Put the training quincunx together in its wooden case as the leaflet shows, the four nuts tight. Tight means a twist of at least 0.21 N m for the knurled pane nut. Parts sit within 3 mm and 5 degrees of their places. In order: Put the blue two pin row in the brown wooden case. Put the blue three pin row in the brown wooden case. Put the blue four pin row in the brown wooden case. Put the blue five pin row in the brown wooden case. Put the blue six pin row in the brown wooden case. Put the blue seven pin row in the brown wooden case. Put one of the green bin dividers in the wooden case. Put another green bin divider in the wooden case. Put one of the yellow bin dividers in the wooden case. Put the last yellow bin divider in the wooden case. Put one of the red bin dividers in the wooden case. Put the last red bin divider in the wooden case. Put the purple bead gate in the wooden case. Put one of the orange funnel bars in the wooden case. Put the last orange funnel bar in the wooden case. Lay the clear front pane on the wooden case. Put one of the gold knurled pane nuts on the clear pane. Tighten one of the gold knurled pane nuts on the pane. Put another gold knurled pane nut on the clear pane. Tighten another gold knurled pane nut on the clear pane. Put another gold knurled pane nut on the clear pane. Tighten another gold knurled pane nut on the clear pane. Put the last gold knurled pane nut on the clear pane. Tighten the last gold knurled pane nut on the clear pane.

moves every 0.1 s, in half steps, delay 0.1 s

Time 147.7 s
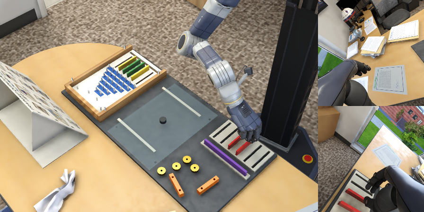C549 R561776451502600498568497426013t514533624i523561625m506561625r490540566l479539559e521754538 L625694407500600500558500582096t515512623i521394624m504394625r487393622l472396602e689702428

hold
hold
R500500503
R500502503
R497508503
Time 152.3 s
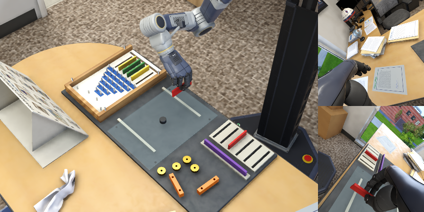C549 R507767504502600497567496426001t515537624i524554625m506553625r490542556l478542551e529753573 L624694407500600500558500582096t515512623i521394624m504394625r487393622l472396602e689703428

R412500590e471464539
R412500590e468462536
R413500588e464454537
R413500588e459440544
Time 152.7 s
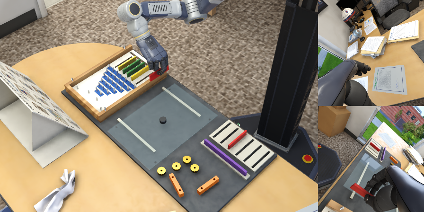C549 R487767524502600497567496426001t515537624i524554625m506553625r490542556l478542551e523745581 L624694407500600500558500582096t515512623i521394624m504394625r487393622l472396602e689703428

R413500588e455438537
R413500588e454444522
R419502583e456450509
R429506573e458454502
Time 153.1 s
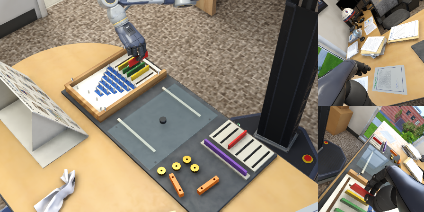C549 R470767541503600497567496426001t515537624i524554625m506553625r490542556l478542551e514732589 L624694407500600500558500582096t515512623i521394624m504394625r487393622l472396602e689703428

R445512558e463462496
R459518541
R475520526
R488520514
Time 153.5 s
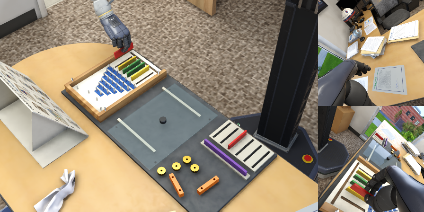C549 R454770557503600497567496426001t515537624i524554625m506553625r490542556l478542551e505724588 L624694407500600500558500582096t515512623i521394624m504394625r487393622l472396602e689702428

R497516506
R501508501
hold
R501500501
